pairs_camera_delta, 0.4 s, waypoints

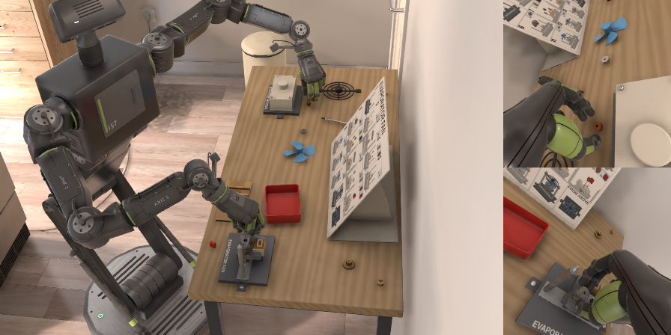R -14 162 1708, 6 76 65, 99 5 -15, 20, tips 14 29 124, 24 64 125, 6 64 125, -10 40 60, -22 40 55. L 198 -251 2246, 6 75 65, -36 -59 72, 28, tips 15 -25 124, 23 -68 125, 6 -68 125, -10 -40 66, -22 -39 60. Base. Camera 2193, -7 -75 -65

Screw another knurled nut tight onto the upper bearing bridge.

R: position x=+1 y=+0 z=+0 rotation rx=-2.5 ry=-34.2 rz=-29.1 grip=-20 thumb thumb_x=+0 thumb_y=+7 thumb_z=+0 index index_x=-1 index_y=-4 index_z=+0 middle middle_x=+0 middle_y=-4 middle_z=-1 ring ring_x=+0 ring_y=+1 ring_z=+6 little little_x=+1 little_y=-1 little_z=+5 | L: position x=+0 y=+0 z=+1 rotation rx=+0.0 ry=+0.0 rz=+0.1 grip=-1 thumb thumb_x=+0 thumb_y=+0 thumb_z=+0 index index_x=+0 index_y=-1 index_z=+0 middle middle_x=+0 middle_y=+0 middle_z=+0 ring ring_x=+0 ring_y=+0 ring_z=+0 little little_x=+0 little_y=+0 little_z=+0 | base forward=+0 left=+0 turn_left=+0.0
